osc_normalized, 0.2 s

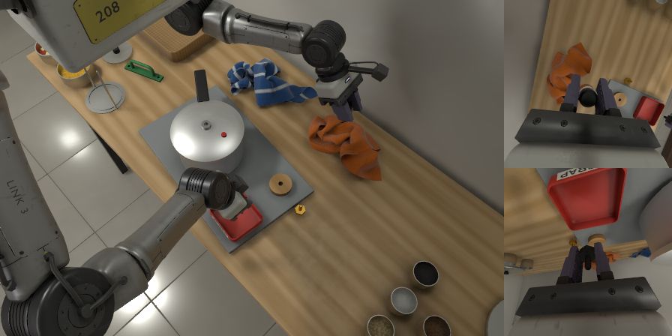R 248 -5 130, 8 42 -90, -99 17 0, 23. L 300 299 227, 54 5 -84, 10 -100 0, 27. Base. Camera 536 -231 959, -35 32 -88, 71 71 -2

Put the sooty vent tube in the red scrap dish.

[-0.026, -0.032, -0.173, 0.102, -0.011, -0.033, 1.00, 0.000, 0.000, 0.000, 0.000, 0.000, 0.000, 1.00, 0.000, 0.000, 0.000]
